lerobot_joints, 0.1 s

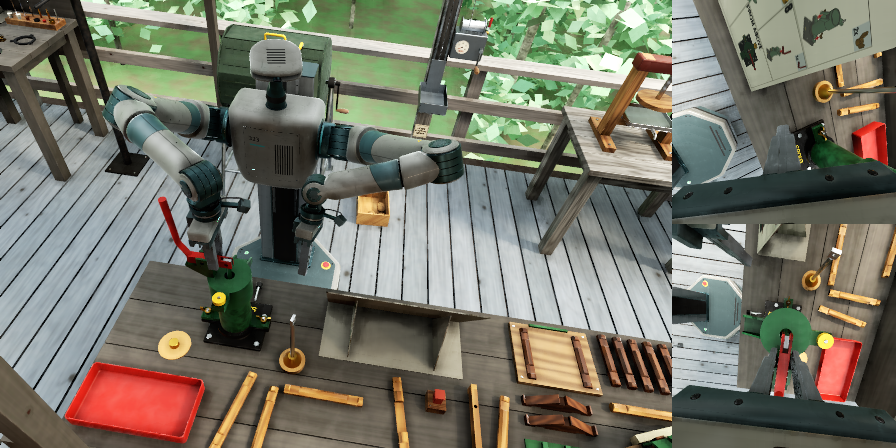R joints 128 9 -115 72 -49 88 -36, 639 -17 321, 0 0 -100, 100 -1 0, 26. L joints 127 43 -118 136 -93 67 -8, 508 182 164, 34 -5 -94, 93 -14 34, 0. Torso joints 607. Base. Camera 1307 310 1206, -69 -4 -72, -14 99 8
{"right_j1.pos": 128.0, "right_j2.pos": 8.8, "right_j3.pos": -114.5, "right_j4.pos": 71.9, "right_j5.pos": -49.3, "right_j6.pos": 87.7, "right_j7.pos": -35.8, "right_grip.pos": 20, "left_j1.pos": 126.9, "left_j2.pos": 42.8, "left_j3.pos": -118.2, "left_j4.pos": 135.6, "left_j5.pos": -93.0, "left_j6.pos": 66.8, "left_j7.pos": -7.6, "left_grip.pos": 0, "t1.pos": 606.9, "forward.pos": 0.0, "left.pos": 0.0, "turn_left.pos": 0.0}

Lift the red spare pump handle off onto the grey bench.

{"right_j1.pos": 128.0, "right_j2.pos": 8.8, "right_j3.pos": -114.5, "right_j4.pos": 71.9, "right_j5.pos": -49.3, "right_j6.pos": 87.8, "right_j7.pos": -36.0, "right_grip.pos": 1, "left_j1.pos": 126.9, "left_j2.pos": 42.8, "left_j3.pos": -118.2, "left_j4.pos": 135.6, "left_j5.pos": -93.0, "left_j6.pos": 66.8, "left_j7.pos": -7.6, "left_grip.pos": 0, "t1.pos": 606.9, "forward.pos": -0.1, "left.pos": 0.0, "turn_left.pos": 0.0}
